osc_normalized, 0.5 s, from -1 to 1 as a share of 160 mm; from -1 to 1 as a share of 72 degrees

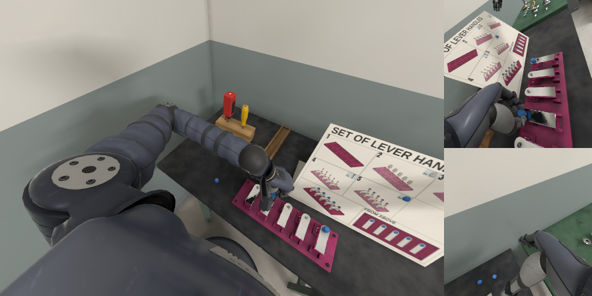R 617 -614 1127, 38 57 -73, 70 -69 -17, 96, tips 15 -12 123, 21 106 124, 4 106 125, -13 107 122, -28 104 102. L 371 3 954, -1 0 -100, -59 81 0, 10, tips 15 -33 124, 24 -57 126, 6 -58 125, -10 -42 59, -21 -41 54. Base. Head 35 52. Camera 112 43 1459, 50 35 -79, 57 -82 0

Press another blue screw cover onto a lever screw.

[0.000, 0.000, 0.000, 0.000, 0.000, 0.000, -1.00, 0.000, 0.000, 0.000, 0.000, 0.000, 0.000, 0.000, 0.000, 0.000, 0.000, 0.000, 0.000, 0.000, 0.000, 0.000, 0.001, -0.008, -0.023, 0.006, 0.004, 0.000, 1.00, 0.000, 0.000, 0.000, 0.000, 0.000, 0.000, 0.000, 0.000, 0.000, 0.000, 0.000, 0.000, 0.000, 0.000, 0.000, 0.000, 0.000, 0.000, 0.000, 0.000]
